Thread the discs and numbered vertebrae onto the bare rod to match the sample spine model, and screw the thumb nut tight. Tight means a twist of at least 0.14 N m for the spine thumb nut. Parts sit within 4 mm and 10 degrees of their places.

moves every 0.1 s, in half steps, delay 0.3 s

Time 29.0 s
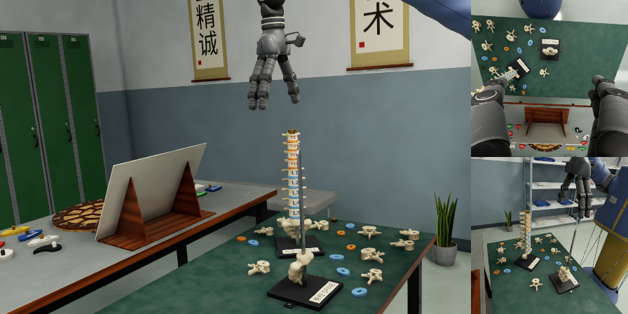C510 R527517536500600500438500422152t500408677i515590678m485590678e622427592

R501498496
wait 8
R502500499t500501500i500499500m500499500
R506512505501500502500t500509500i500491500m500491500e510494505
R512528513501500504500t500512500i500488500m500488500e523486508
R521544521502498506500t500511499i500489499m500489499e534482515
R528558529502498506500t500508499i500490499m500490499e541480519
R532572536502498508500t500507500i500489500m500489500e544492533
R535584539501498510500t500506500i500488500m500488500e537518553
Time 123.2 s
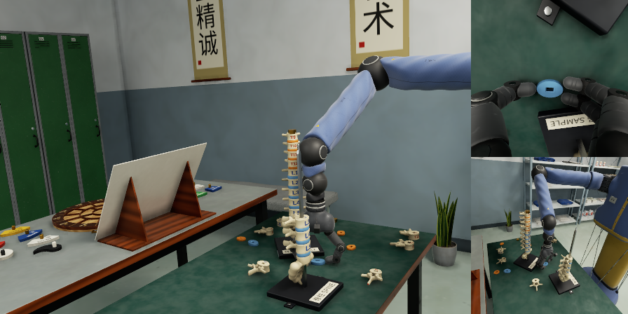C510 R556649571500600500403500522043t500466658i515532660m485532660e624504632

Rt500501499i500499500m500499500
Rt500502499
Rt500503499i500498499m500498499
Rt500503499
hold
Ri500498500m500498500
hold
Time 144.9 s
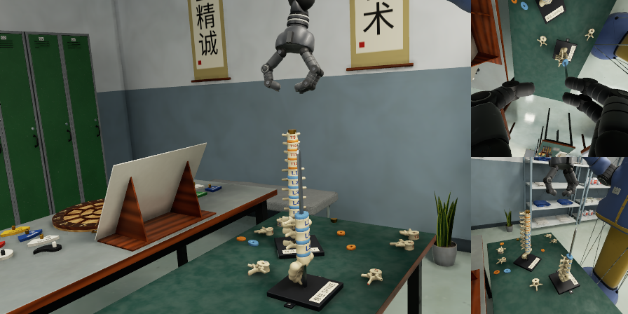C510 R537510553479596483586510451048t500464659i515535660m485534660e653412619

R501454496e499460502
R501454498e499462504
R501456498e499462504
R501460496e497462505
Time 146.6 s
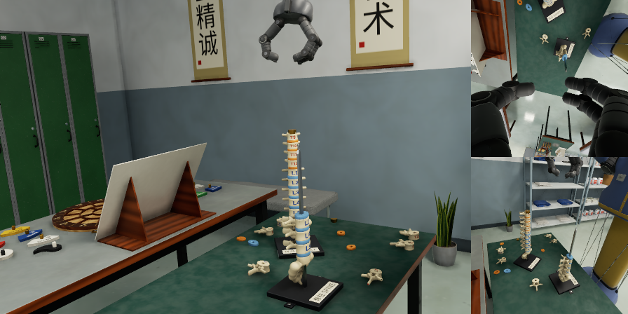C510 R536492552479596483587510452048t500464659i515535660m485534660e649394623

B522452545
B522452545
B520455542
B518460537
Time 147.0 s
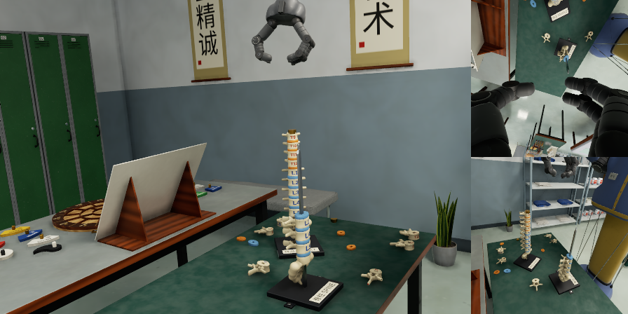C510 R531492556481596480592510462048t500464659i515535660m485534660e635394637

B514468529
B509479519
B504490509
hold
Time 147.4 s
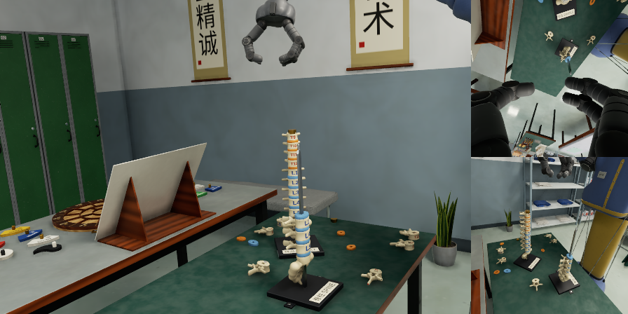C510 R525492556484596478596510473048t500464659i515535660m485534660e620393648

hold
hold
hold
R499518504500494500500
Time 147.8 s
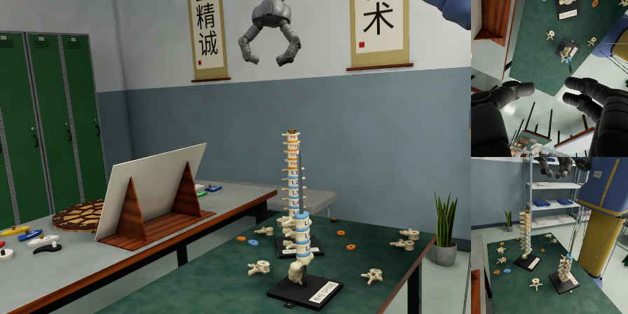C510 R524492555484596478596510475048t500464659i515535660m485534660e618393650

R499536502500488500500
R496558501499480498500
R494572502501474498500
R493584504501466496500e466538500
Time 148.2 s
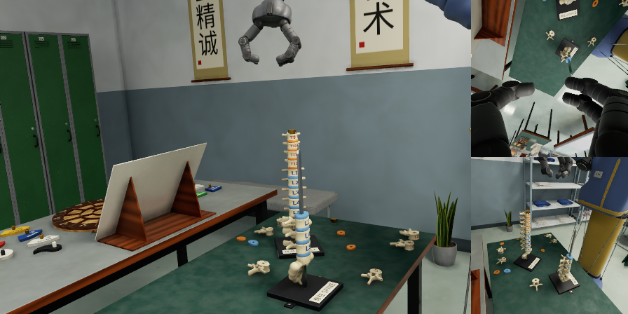C510 R524494556485596478597510478048t500464659i515535660m485534660e617395651

R494590506501462496500e463538497
R494590508501462496500e461540495
R495586506501462496500e459538490
R495580506501462496500
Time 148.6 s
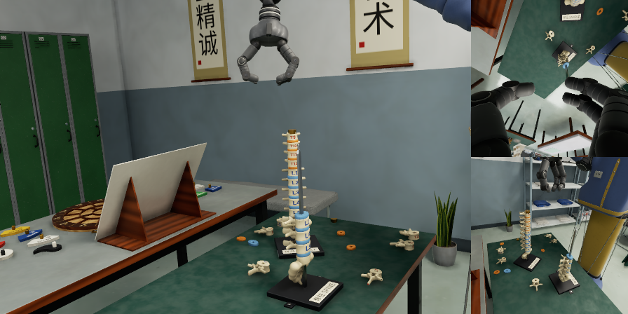C510 R523510557492597475600508499048t500464659i515535660m485534660e610403650

R495578506503462495500
R494576506503462495500
R494576506502464493500
R495574504500464494500e452526460
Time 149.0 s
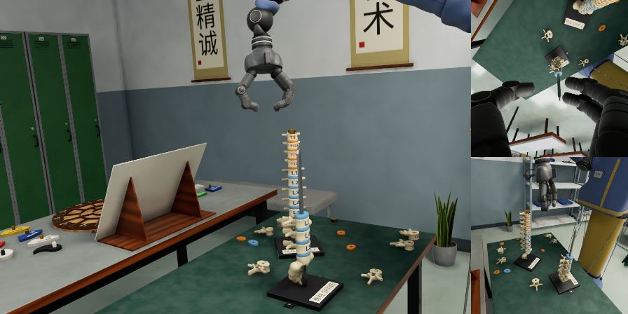C510 R522529559503597475596504526048t500464659i515535660m485534660e601409647

R495574504500462494500
R495570506503462495500
R495570504503462495500
R495570504502462493500
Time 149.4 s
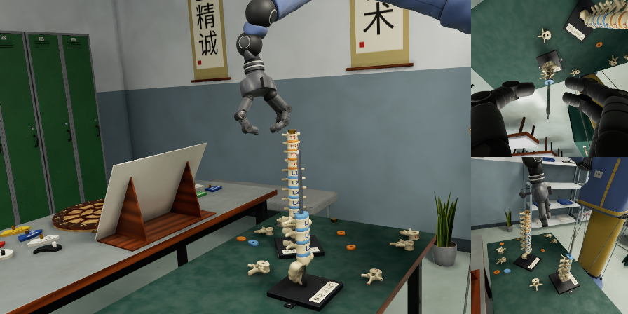C510 R521545561514596477586499551048t500464659i515535660m485534660e591415638

R495570504502462493500e448546447
R495570504502462493500e450564459
R495572504500462494500e451576465
R495572504500462494500e454570458
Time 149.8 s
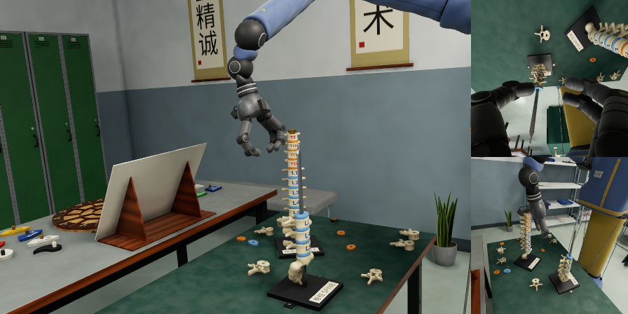C510 R520560562525595484568495573048t500464659i515535660m485534660e581421627

R496574501503462495500e454574453
R496574499503462495500e454584453
R496574499502462493500e455578443
R496574501503462495500e459566435
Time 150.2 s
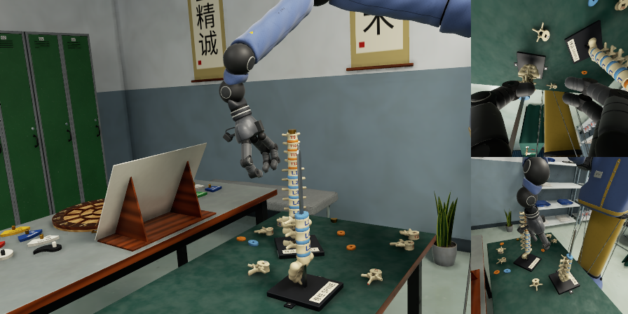C510 R518576564533594491545493589048t500464659i515535660m485534660e572435619

R496578501503462495500e464570436
R496580499503462495500e467570433
R494582500503462495500e469576434
R493582498503462497500e473580433
